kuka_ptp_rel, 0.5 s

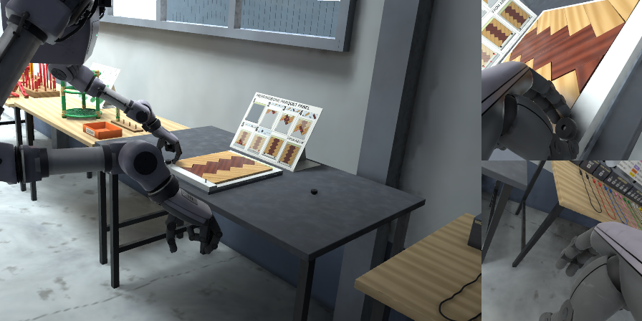R joints -37 21 129 7 -54 16, 292 -331 145, 0 0 -100, 100 0 0, 56, tips 15 11 124, 24 82 125, 5 82 125, -11 40 66, -27 38 59. L joints -30 47 90 46 -23 3, 310 544 48, -1 -1 -100, -100 -2 1, 29, tips 14 -25 124, 22 -69 125, 5 -69 126, -11 -40 64, -27 -38 57. Torso joints 610. Base. Camera 172 -1172 613, 23 92 -30, 97 -22 7

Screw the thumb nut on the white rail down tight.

R: PTP_REL {A1 -0.01, A2 0.18, A3 -0.01, A4 0.03, A5 0.04, A6 0.14}
R: GRIP(56.2)
L: PTP_REL {A1 4.58, A2 -11.69, A3 0.25, A4 -43.93, A5 -21.22, A6 60.97}
L: GRIP(28.5)
L: SET_middle({middle_x 0.0, middle_y 1.1, middle_z 0.0})
L: SET_ring({ring_x 0.2, ring_y -0.1, ring_z 1.3})
